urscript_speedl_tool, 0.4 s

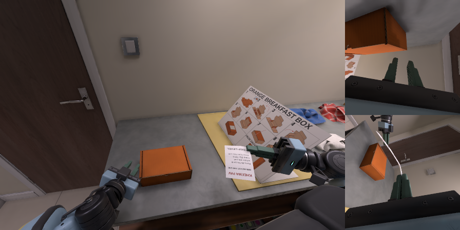R 256 344 288, -95 5 30, -4 -100 6, 0. L -154 462 307, 13 42 90, -93 -27 26, 24. Base. Head -19 35. Camera 1399, 0 58 82, 100 0 0

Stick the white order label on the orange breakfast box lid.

speedl(in_tool([-0.010, -0.088, 0.206, 0.04, 0.26, -0.16]), a=5) # right
rq_move(245) # right
speedl(in_tool([-0.057, -0.022, 0.036, 0.81, 0.42, 0.71]), a=5) # left
rq_move(218) # left
set_base([0.000, 0.000, 0.000])
set_head([0.00, 0.00])
